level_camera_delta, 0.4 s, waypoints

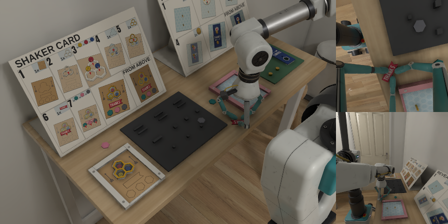R 228 829 771, 0 100 0, 0 0 100, 17, tips 0 -16 166, 12 8 166, -12 9 166. Camera 808, 0 71 71, 100 0 0

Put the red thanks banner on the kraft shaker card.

R500490500500500500483t500506497i495496497m504495497
